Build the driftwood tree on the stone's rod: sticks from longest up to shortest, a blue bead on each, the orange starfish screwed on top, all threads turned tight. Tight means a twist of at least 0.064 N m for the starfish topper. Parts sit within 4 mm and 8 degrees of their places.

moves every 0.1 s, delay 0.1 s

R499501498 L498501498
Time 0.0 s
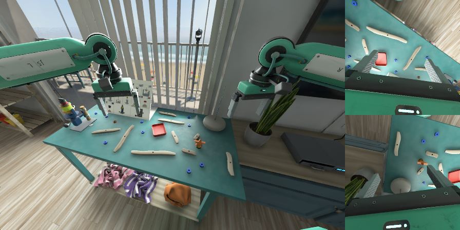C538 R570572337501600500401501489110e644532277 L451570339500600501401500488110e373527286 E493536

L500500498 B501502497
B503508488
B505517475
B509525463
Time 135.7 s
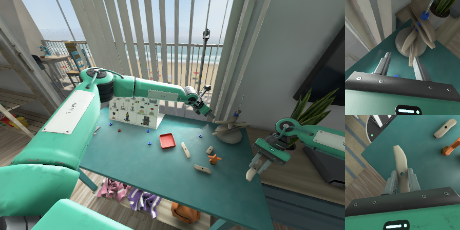C538 R587626313455585472447500585024e650557241 L551608386567569526535500406052e427541341 E517536

R497478511500519501500 L444518499500487501500
R498478511500519500500 L444518499500487501500e474509497
R498479511500519500500 L444518500499487501500e472512496
R498479511500518500500 L445518500500488500500e473517496
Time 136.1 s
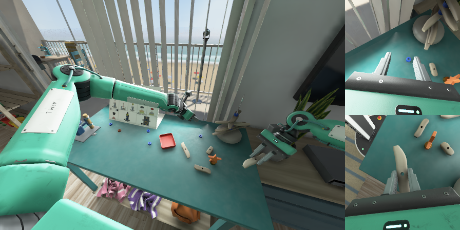C538 R587617318449585484470500595024e652555238 L530614387562570536550500414052e414540338 E517536

R498479511500518500500 L445519500500488500500e473521495
R498478512501519500500 L445518499500488500500e473521493
R498478511500519500500 L446517499500488500500e476520492
R499478510500519500500 L446517499500488501500e478518491
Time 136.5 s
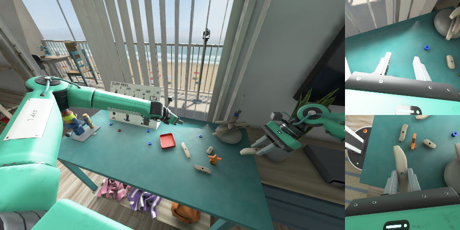C538 R586608323447585499497500600024e653552234 L506621388555569547566500424052e395547332 E517536

R500479511500519500500e495490512 L445518500500488501500e478517489
R500479511501518500500e494489513 L446518500500488500500e478516488
R500478511501518500500 L445517500500488500500e480515487
R500478511500519500500 L444517499499488500500e483514487
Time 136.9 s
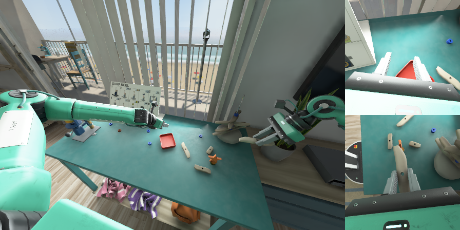C538 R586598328449585514525500597024e653547231 L483628389545569557578500438052e378554323 E517536

R500478512500519500500 L445517500500488500500e484512487
R500479512500519500500 L449516500500488500500
R500480513500519500500 L454515500500489501500
R500480514500519500500 L467511499500493501500
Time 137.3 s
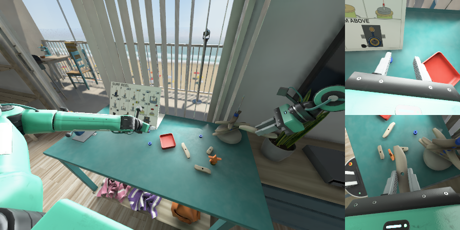C538 R587590334455585527552500585024e652542230 L460635390534569563588500453052e365560312 E517536

R501479515501519500500 L480506499500496500500
R501480516501519500500 L491503499
R501481518500519500500 L497501499500499500500
R501481521500519500500
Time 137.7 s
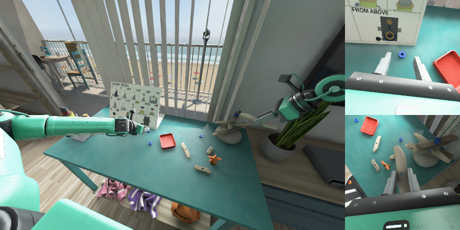C538 R587581342464585539574500567024e650535231 L453638390531569565590500457052e360563307 E517536

R501482524501519500500e481481532
R500484527501519500500e477481537
R500485531500519500500e475483541
R500487536500519500500e471486547
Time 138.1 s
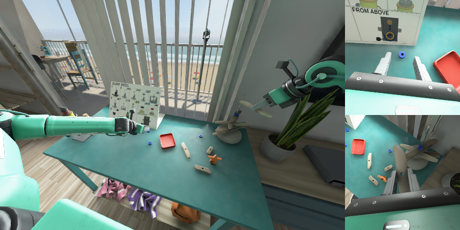C538 R588573354477585548590500543024e644526238 L453637390530569565591500458052e360563307 E517536

R500490538501518500500e469489548 Le514496517
R500493537501518500500 L500501498
R500496532501516500500
R500499523500511500500
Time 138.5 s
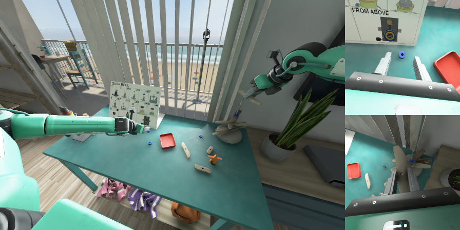C538 R588569370491585552598500518024e634517250 L453637390531569565591500458052e360562306 E517536

R500501514500507500500
R500501505
hold
hold
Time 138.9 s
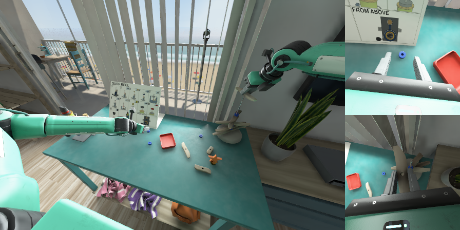C538 R588569376495585553600500509024e629515256 L453637390531569565591500458052e360562306 E517536

hold
hold
L500501499
L501501499
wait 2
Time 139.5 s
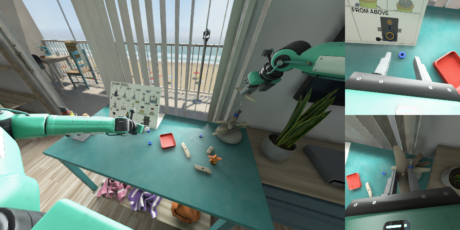C538 R588569376495585553600500509024e629515256 L453637390531569565591500458052e361562307 E517536

hold
R507501507
R513503517
R514504518 L500501499
R511503512
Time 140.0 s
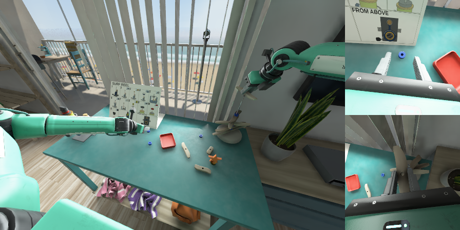C538 R591569380495585553600500509024e628517259 L453637390531569565591500458052e361562307 E517536

R506503505
R503503501
R501503500
R501503499
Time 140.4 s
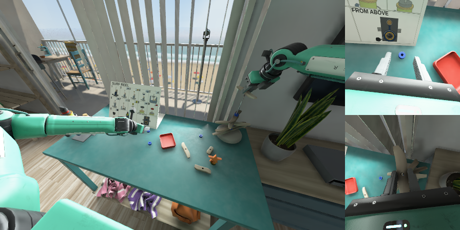C538 R594571384495585553600500509024e627519261 L453637390531569565591500458052e361562307 E517536

R500503498
R500504498
R501504498
R501504498
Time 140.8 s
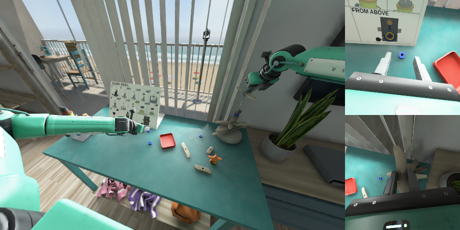C538 R594572385495585553600500509024e628520262 L453637390531569565591500458052e361562307 E517536

R500504498
R500504497
hold
R500501498
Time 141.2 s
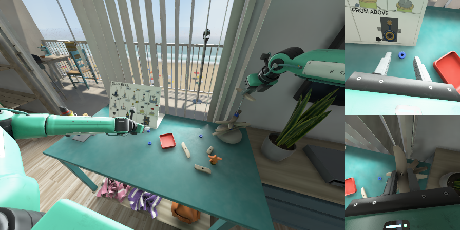C538 R594574385495585553600500509024e628520262 L453637390531569565591500458052e361562307 E517536

R500500498
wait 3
R501500497
R502500497
hold
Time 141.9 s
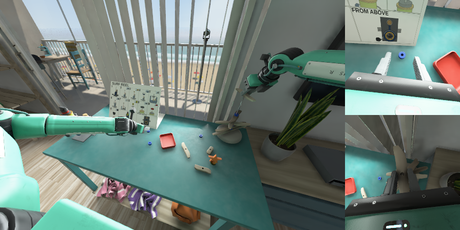C538 R594574384495585553600500509024e628520262 L453637390531569565591500458052e361562307 E517536

hold
hold
R500505498 L502505502
R500512498e490513521 L504511507
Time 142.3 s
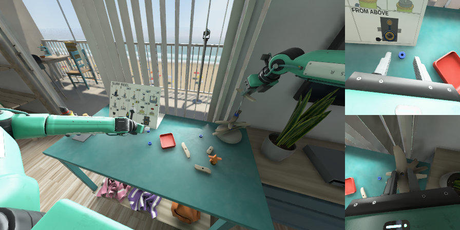C538 R594575384495585553600500509024e628521262 L453638391531569565591500458052e361562308 E517536

R501524498 L507521513
R501533498 L509528515
R501542498 L507525509
R500545498 L502518502
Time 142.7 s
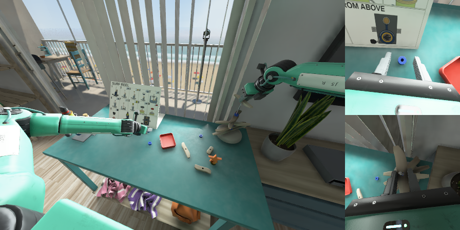C538 R594586384495585553600500509024e629523263 L456646397530570565591500458052e366564313 E517536

R500539497 L499509498
R500530497 L500503497500500500460
R500521497 L500501497500500500460
R501513498 L500501498500500500460
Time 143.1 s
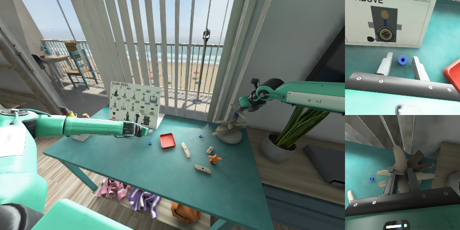C538 R594602384495585553600500509024e630530266 L456649397530569565591500458024e367567314 E517536

R500506498 L500501498500500500476
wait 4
R500500498500500500528
hold
hold
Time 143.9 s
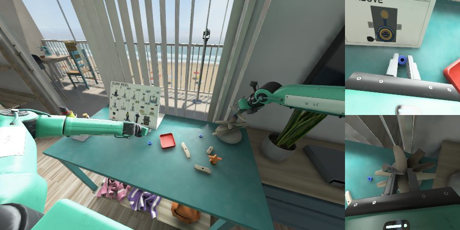C538 R594604384495585553600500509024e630531266 L456649397531569565591500458019e367567314 E517536

R501500498
hold
hold
R500498495 L500498499
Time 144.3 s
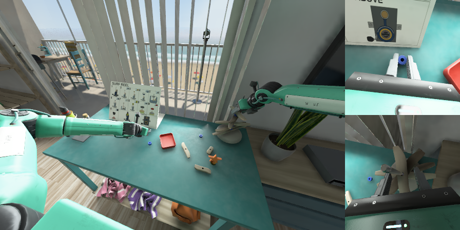C538 R594604384495585553600500509052e630531266 L456649397531569565591500458019e367567314 E517536

R500494491 L500491499
R499487484e496501506 L504479497500501500500
R494479475 L511468496500503500500
R482477472500499500500 L521460496500505501500
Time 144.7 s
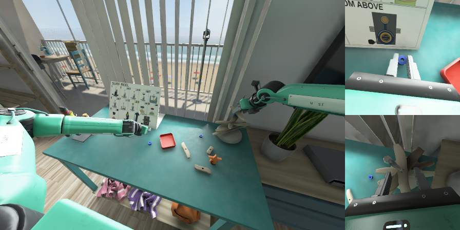C538 R594601381495585553600500509052e631528263 L457645397531569565590499457019e366565313 E517536

R466484473500498500500 L532459495500506501500
R455492477500497500500 L538460495500507500500e531479527
R450497479499497500500 L541461496500508500500
R450503480499497500500 L540462495500508500500
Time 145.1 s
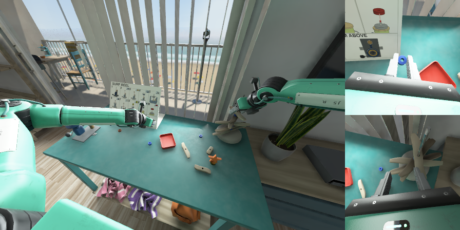C538 R578594370493585553599500512052e628519260 L471625396537569562586500448019e372555318 E517536

R450509480500496500500e477501527 L541463494499508500500e536478525
R451516479500496500500 L542462493500509500500e537476524
R455522480500496500500 L542462494500509500500e538479523
R456528481500496500500 L544464494500508500500e541480523
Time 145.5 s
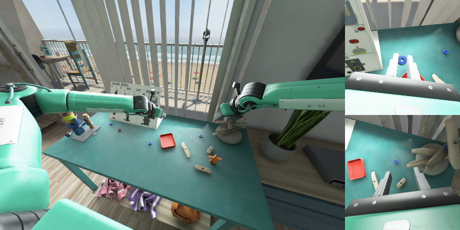C538 R557599362491585552598500517052e620515267 L489608394545569556578500438019e382544324 E517536

R460534483500497500500 L546466493500508500500e545480523
R463538484500497501500 L546468493500508500500e546483522
R465540484500496501500 L548469493500508500500e547486521
R468541485500496500500 L548471493500508500500e549490520
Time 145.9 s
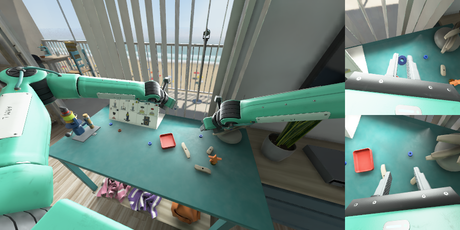C538 R540614356488585552597500522052e611520278 L509593392551569551570500429019e395535329 E517536

R468543485500497500500 L550472492500509500500e551493519
R469540486500497500500 L551475492500509500500e552496518
R472537486500497500500 L552477492500509500500
R479530489 L552480492500508500500
